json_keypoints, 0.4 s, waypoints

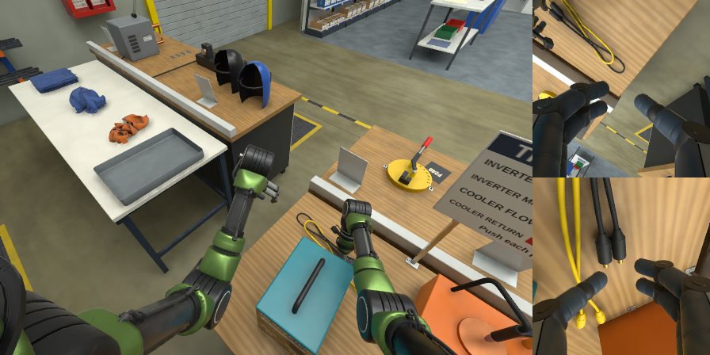R 566 -251 84, 1 -42 -91, 72 -62 30, 28, tips 0 -23 145, 12 22 146, -12 23 147. L 622 96 312, 23 -37 -90, 16 93 -34, 27, tips 0 23 146, 12 -21 146, -12 -22 147. Base. Camera 113 13 978, 66 11 -74, 17 -99 0
{"right": {"points": [565.1, -201.0, 193.3, 548.9, -235.9, 77.1, 583.9, -266.2, 91.5], "thumb": [0.0, -23.3, 145.4], "index": [11.5, 21.9, 146.2], "middle": [-11.5, 22.5, 146.7]}, "left": {"points": [593.8, 140.7, 419.4, 625.6, 117.7, 303.6, 617.9, 74.5, 319.5], "thumb": [0.0, 22.6, 145.8], "index": [11.5, -20.9, 146.2], "middle": [-11.5, -21.6, 146.7]}, "base": [0.0, 0.0, 0.000]}

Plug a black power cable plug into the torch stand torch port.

{"right": {"points": [572.4, -207.3, 179.2, 569.7, -233.3, 59.6, 599.3, -267.7, 76.1], "thumb": [0.0, -22.9, 145.6], "index": [11.5, 22.0, 146.1], "middle": [-11.5, 22.4, 145.9]}, "left": {"points": [594.0, 140.7, 419.3, 625.7, 117.6, 303.5, 618.1, 74.7, 319.3], "thumb": [0.0, 22.5, 145.8], "index": [11.5, -21.0, 146.1], "middle": [-11.5, -21.2, 146.0]}, "base": [0.1, 0.1, 0.000]}
